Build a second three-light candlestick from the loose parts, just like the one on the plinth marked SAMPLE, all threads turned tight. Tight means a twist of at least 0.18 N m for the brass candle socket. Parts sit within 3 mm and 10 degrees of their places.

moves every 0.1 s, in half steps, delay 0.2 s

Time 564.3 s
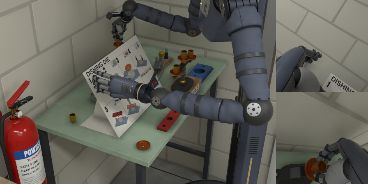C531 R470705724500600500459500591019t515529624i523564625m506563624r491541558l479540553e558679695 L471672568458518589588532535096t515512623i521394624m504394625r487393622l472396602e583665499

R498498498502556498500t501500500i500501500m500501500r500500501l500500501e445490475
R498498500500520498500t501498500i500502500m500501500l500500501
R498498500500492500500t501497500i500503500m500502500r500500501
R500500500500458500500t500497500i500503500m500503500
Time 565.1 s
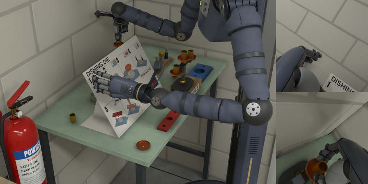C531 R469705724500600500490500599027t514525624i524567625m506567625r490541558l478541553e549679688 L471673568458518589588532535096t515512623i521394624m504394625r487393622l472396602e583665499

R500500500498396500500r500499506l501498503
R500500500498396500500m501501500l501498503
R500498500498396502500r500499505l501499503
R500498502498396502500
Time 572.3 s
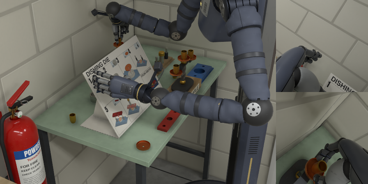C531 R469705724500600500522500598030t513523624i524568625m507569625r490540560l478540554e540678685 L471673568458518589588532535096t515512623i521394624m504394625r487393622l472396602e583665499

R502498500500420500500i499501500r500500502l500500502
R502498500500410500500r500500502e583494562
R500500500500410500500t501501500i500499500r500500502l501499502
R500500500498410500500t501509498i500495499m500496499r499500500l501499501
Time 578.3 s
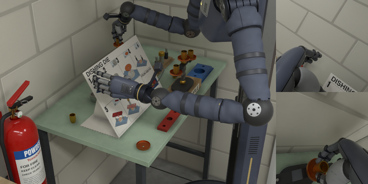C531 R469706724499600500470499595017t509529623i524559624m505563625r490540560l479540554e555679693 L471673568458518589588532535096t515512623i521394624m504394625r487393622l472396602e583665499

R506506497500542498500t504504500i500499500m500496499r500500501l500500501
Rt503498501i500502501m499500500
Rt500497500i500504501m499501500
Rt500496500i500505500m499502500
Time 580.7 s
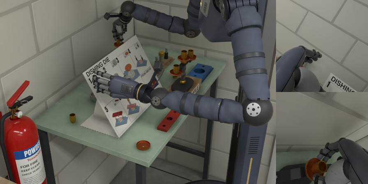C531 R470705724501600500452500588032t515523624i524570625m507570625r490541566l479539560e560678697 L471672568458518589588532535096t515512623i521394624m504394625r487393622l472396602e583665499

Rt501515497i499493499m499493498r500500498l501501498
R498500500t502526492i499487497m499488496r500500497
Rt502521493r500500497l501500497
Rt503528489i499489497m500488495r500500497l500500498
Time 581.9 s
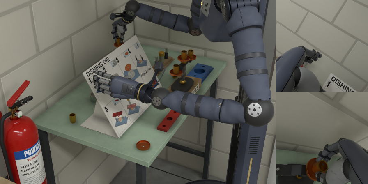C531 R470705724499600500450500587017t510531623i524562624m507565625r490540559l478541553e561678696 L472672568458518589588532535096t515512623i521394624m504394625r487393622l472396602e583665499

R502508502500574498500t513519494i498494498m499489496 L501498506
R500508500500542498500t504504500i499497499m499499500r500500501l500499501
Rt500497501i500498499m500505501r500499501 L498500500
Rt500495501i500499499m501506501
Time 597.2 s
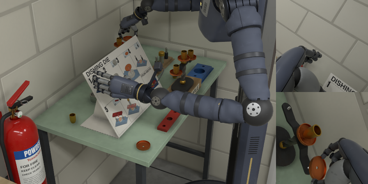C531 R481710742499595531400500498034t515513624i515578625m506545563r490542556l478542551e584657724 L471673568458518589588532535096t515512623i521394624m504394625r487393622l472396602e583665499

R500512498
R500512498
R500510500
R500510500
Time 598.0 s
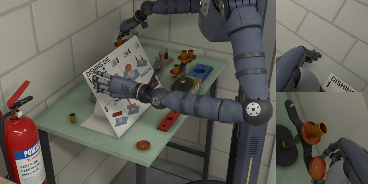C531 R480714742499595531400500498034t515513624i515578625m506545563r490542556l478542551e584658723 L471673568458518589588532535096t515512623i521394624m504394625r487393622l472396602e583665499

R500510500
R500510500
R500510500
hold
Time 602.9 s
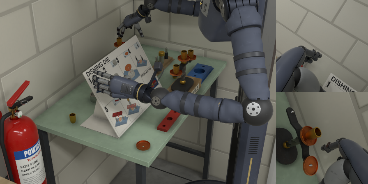C531 R485706739499595531400500498096t515488623i524602625m506606625r490540566l479539559e588663715 L471673568458518589588532535096t515512623i521394624m504394625r487393622l472396602e583665499

hold
hold
R500500502500500500500
hold
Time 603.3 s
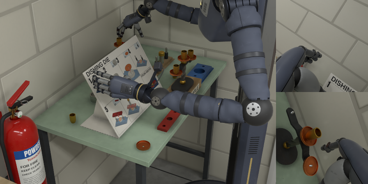C531 R485706739499595531400500498096t515488623i524602625m506606625r490540566l479539559e584672705 L471673568458518589588532535096t515512623i521394624m504394625r487393622l472396602e583665499

hold
R519502486498492500500i500502499m500499500e519500494
R535506472496486498500t500505501i500499500m500497500r500500499
R545508467494484497500t500503501m500496500r499500500
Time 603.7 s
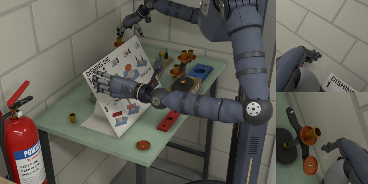C531 R485706739499595531400500497096t515488623i524602625m506606625r490540566l479539559e584672705 L471673568458518589588532535096t515512623i521394624m504394625r487393622l472396602e583665499

R547506469492482497500t500507501i500499499m500494500r500500501
R547508469492480497500m500494500r500500501
R545510467492482497500t500505500i501503498m500494500
R545512469494482497500t500503500i501504498
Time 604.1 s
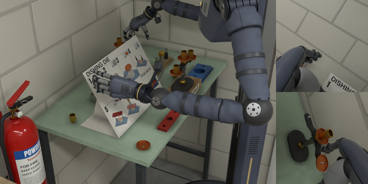C531 R495707732497597526401501484089t515494624i523596627m506601625r490540566l479539559e593670704 L471673568458518589588532535096t515512623i521394624m504394625r487393622l472396602e583665499

R547512469494482497500t500505500i501500498m501495500
R547512469492482497500t500503500i500506498m500498500
R547514471492482497500t500507501i500503499m500496500r500500498l500500499
R545516471492482497500t500503500i500499499m500496500r500500499l500500501
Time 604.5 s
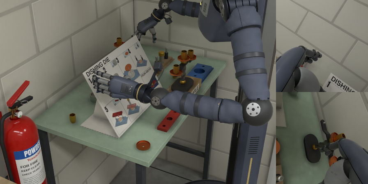C531 R504710725496598521404502470080t515499624i524595627m506594625r490540566l479539559e604665704 L471673568458518589588532535096t515512623i521394624m504394625r487393622l472396602e583665499

R545518471494482497500t500504500i500490500m500495501r500501500
R545520471494482497500i500491499m500496500r500500501l500500501
R545520471491482495500t500503499i500491499m500495500e527482493
R543522472491482495500t500503500i500496500
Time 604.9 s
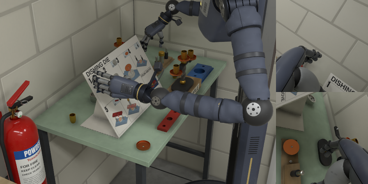C531 R515714718496599515409503458071t515504625i524592626m506590625r490540566l479539560e612659703 L471673568458518589588532535096t515512623i521394624m504394625r487393622l472396602e583665499

R544524473494482497500t500504500i500495500m500495500
R544526473494482497500t500501500i500499500m500499500
R541526472492484497500t500505500i500497500m500498500r500500499l500500499
R541526472494484497500t500502500i500497500m500497500r499500500
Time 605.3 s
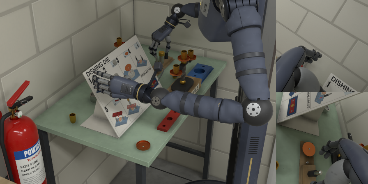C531 R524718712497600509416503446061t515508624i524585625m506584625r490540566l478539560e618655702 L471673568458518589588532535096t515512623i521394624m504394625r487393622l472396602e583665499

R541528472494484497500t500505500i500495500m500495500r500501500
R539528470494484497500t500504500i500495500m500495500r500500501l501500500
R537528470494484497500t500504500i500495500m500495500
R535528472494484499500t500504500i500495500m500495500
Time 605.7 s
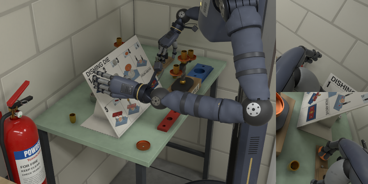C531 R533724706498600504423501436054t515512624i524581625m506581625r490540566l478539559e622652700 L471673568458518589588532535096t515512623i521394624m504394625r487393622l472396602e583665499

R530526475494486499500t500504500i500497500m500497500
R518516484t500502500i500499500m500499500r500500499
Rt500506499i500497499m500497499r500500498l500500499
Rt500501500i500499500m500499500r500500499l500500501
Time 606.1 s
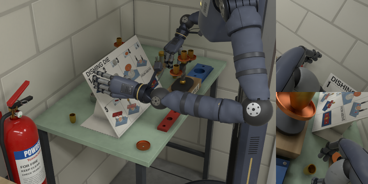C531 R540730700499600500431500428044t515517624i524576625m506576625r490540566l479539559e624651699 L471673568458518589588532535096t515512623i521394624m504394625r487393622l472396602e583665499

R500500500t500506500i500497500m500497500r500500499l500500499
R500502500t500499501i500501501m500501501r500500501l500500501
R500516500t500499500
R500530502i500502500
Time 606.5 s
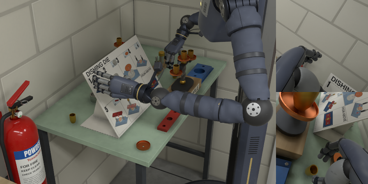C531 R540730699500600500431500428037t515521624i524573625m506573625r490540565l479539559e624651699 L471673568458518589588532535096t515512623i521394624m504394625r487393622l472396602e583665499

R502536502
R500532500t500499500
R500528500
R500522500
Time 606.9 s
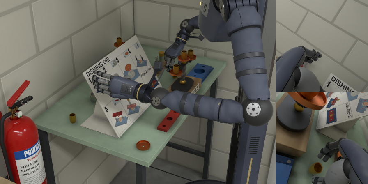C531 R541736700500600500431500428041t515519624i524575625m506575626r490540566l479539560e622653698 L471673568458518589588532535096t515512623i521394624m504394625r487393622l472396602e583665499

hold
hold
R500500500t500505500i500496500m500495500
Rt500512500i500488500m500488500
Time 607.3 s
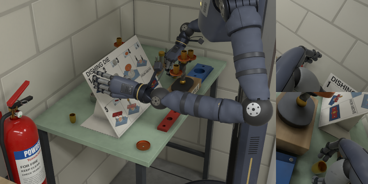C531 R541740699500600500431500428042t515518624i524575625m506575626r490540566l479539560e621655697 L471673568458518589588532535096t515512623i521394624m504394625r487393622l472396602e583665499

Rt500512500i500488500
Rt500504499i500498499m500498499r500500499l500500499
Rt501508498i499498499m500497498r500500497l500500498
Rt501513496i499495498m500494497l501500497
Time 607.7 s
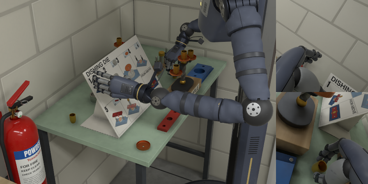C531 R541740700500600500431500428022t515528625i524565626m506565626r490540566l479539560e621655697 L471673568458518589588532535096t515512623i521394624m504394625r487393622l472396602e583665499

Rr500500497
Ri500494499r500500497l501501497
Rt500511497i499494499m500494498r500500497
Rr500500497l500500498
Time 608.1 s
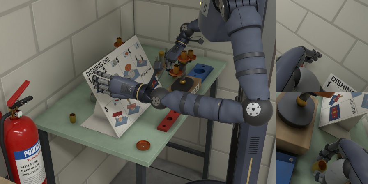C531 R541740700500600500431500428020t516530624i523566625m506565625r490540563l479539557e621655697 L471673568458518589588532535096t515512623i521394624m504394625r487393622l472396602e583665499

Ri499494498m500493498r500500497l500500498
R500496500
R498476502m500494498r500501498l500501498
R494450503
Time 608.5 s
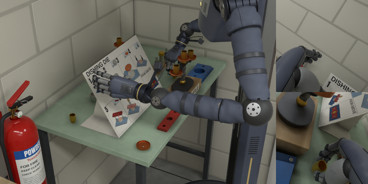C531 R541740699500600500431500428019t515530624i523565625m506564625r490540559l479540554e621655697 L471673568458518589588532535096t515512623i521394624m504394625r487393622l472396602e583665499

R477430508500504500500e505484514
R459420514500506500500t501512497r500501499l500501498
R442422522500508500500
R433430529500510500500
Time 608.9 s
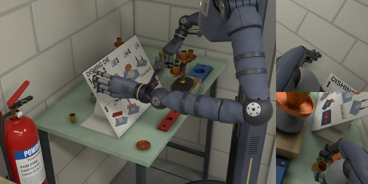C531 R537729701500600500429500429019t515530624i524565625m506564625r490541558l478541552e622652699 L471672568458518589588532535096t515512623i521394624m504394625r487393622l472396602e583665499

R423442536500510500500r499501499
R418452540500510500500
R416464547500508500500
R417472553500508500500
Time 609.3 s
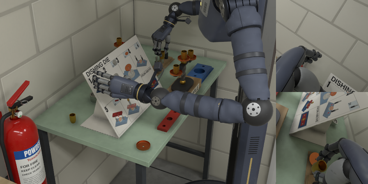C531 R522714707500600500425500434019t516530624i524565625m506564625r490542556l478541551e616652708 L471673568458518589588532535096t515512623i521394624m504394625r487393622l472396602e583665499

R417478559500508500500
R422482562500506500500
R424484566500506500500
R427484570500508502500
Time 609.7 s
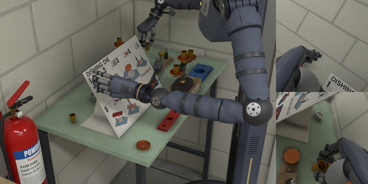C531 R504709719500600500421500439019t516530624i524565625m506564625r490542556l478541551e600655719 L471673568458518589588532535096t515512623i521394624m504394625r487393622l472396602e583665499

R429486572502510502500
R433488569502512502500
R444492558500510500500
R456494545500508500500
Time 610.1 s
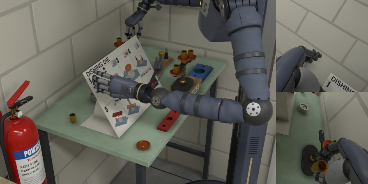C531 R488706734500600500417500444019t516530624i524565625m506564625r490542556l478541551e583654727 L471673568458519589588532535096t515512623i521394624m504394625r487393622l472396602e583665499

R476496524
hold
hold
hold
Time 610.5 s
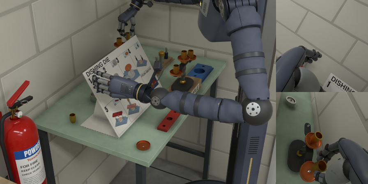C531 R481705743500600500415500448019t516530624i524565625m506564625r490542556l478541551e573652730 L471673568458519589588532535096t515512623i521394624m504394625r487393622l472396602e583665499

hold
hold
R500502502
R500506502
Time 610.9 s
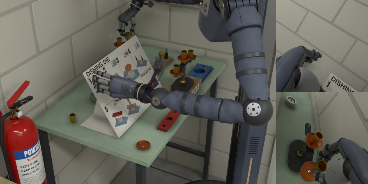C531 R481705742500600500415500448019t516530624i524565625m506564625r490542556l478541551e573652730 L471673568458518589588532535096t515512623i521394624m504394625r487393622l472396602e583665499

R500510500500500502500
R502510500
R502510500
R502512500
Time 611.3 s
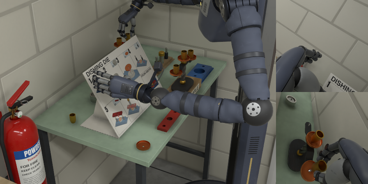C531 R481707743499600500415499448019t516530624i524565625m506564625r490542556l478541551e573653729 L471673568458518589588532535096t515512623i521394624m504394625r487393622l472396602e583665499

R500512502502500502500
R500510502
R502510500
R502510500
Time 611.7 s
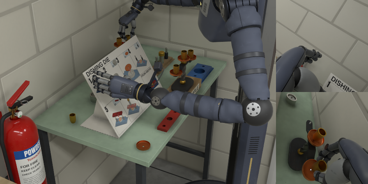C531 R481709743498600501415499448019t516530624i524565625m506564625r490542556l478541551e573654728 L471673568458518589588532535096t515512623i521394624m504394625r487393622l472396602e583665499

R500510500
R500510500
R500508500
R500504500
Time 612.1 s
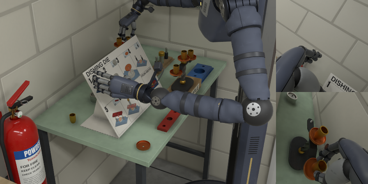C531 R481712743498600501415499448019t516530624i524565625m506564625r490542556l478541551e573655728 L471673568458518589588532535096t515512623i521394624m504394625r487393622l472396602e583665499

hold
hold
R500502500498512500500t499512497i499495499r500501499
R500502500498528500500
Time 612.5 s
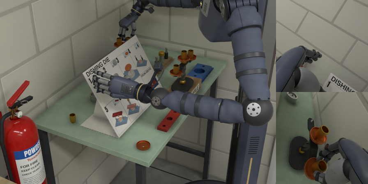C531 R481712743498600501415499448019t516530624i524565625m506564625r490542556l478541551e572655727 L471673568458518589588532535096t515512623i521394624m504394625r487393622l472396602e583665499

R500502500500558500500t500511497
R500502500500584500500t501510497i500496499e546532461
R500502500498596500500m499495498
R498502502498600502500e515562426
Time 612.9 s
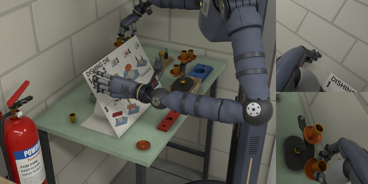C531 R481712743499600501403499476019t514530624i524565625m506564625r490543556l478541551e577657725 L471673568458518589588532535096t515512623i521394624m504394625r487393622l472396602e583665499

R498502502500600502500
R498502500500600500500
R498502502500600500500
R498502502500596500500t501507498i499497499m500497499
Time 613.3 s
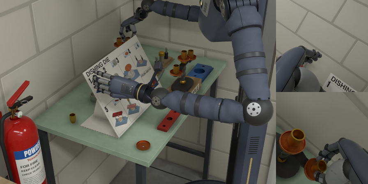C531 R481712743498600500411498546019t515530624i524564625m506564625r490543556l478541551e581669711 L471672568458518589588532535096t515512623i521394624m504394625r487393622l472396602e583665499

R498502502500572500500t500503500i500499500m500499500
R500502502500542500500t500499500i500501500m500501500
R500502502500508498500t501499500i500503500m500502500
R500502502500478496500t501498500i500504500m500504500
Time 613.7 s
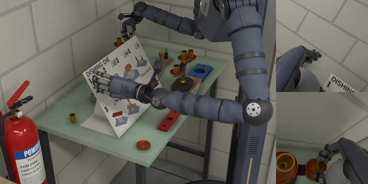C531 R481712743498600500452499588021t514528624i524564625m506564625r490543556l478541551e569680693 L471673568458518589588532535096t515512623i521394624m504394625r487393622l472396602e583665499

R500502504500440496500m500503500
R500500502500406498500i500501500
R502498502500392500500
R502498500498392502500
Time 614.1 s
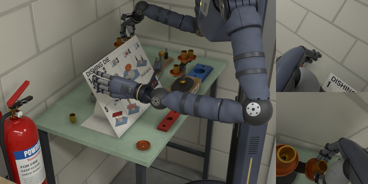C531 R481713743501600500430501571027t515526624i524568625m506568625r490543556l478541551e571678697 L471673568458518589588532535096t515512623i521394624m504394625r487393622l472396602e583665499

R500498500498394502500t500499500m500501500r500499502l500499501e518422599
R498498500498396502500i500501500r500498506l501498505
R498498500498398502500t500498500r500499505l500499504e462448560
R498498500498398500500m501501500r500499503l501498504
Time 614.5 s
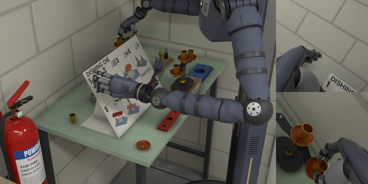C531 R481713743501600501400501499027t515526624i524568625m506569625r490542557l478541551e581663719 L471672568458518589588532535096t515512623i521394624m504394625r487393622l472396602e583665499

R498498500498394500500r500500502l500499504
R498496502498390502500r500500502
R498496500498406502500t501504500i499493500m500492500r500499505l500500503
R498496500498440500500i499491500m500491500r500499504
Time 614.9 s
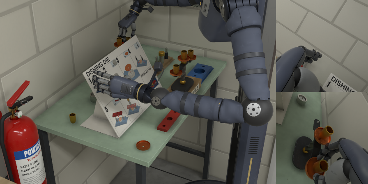C531 R481713743501600501429501430030t514524624i524569625m506570625r490541562l478539557e569653729 L471673568458518589588532535096t515512623i521394624m504394625r487393622l472396602e583665499

Rt500504500i500497500m500496500
R502498500500506500500t500503500i500502500m500501500
R504498502500542500500t500502500i500498500m500499500
R502500500500580500500t501505499i499495499m500495499r500500498l501501499
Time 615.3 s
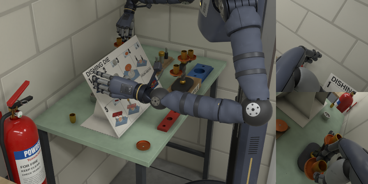C531 R481713743500600500458500409022t515527624i524565625m507564625r490540566l478539559e555650731 L471673568458518589588531535096t515512623i521394624m504394625r487393622l472396602e583665499

R502500500500602500500t501509498i499493499m499493498r500500497l501501497
R502500500500608500500t501510497i499494498m499493497e591534467
R500500500500608502500r500500497l501500497e571554445
R500498500500606502500r500500497e552560434
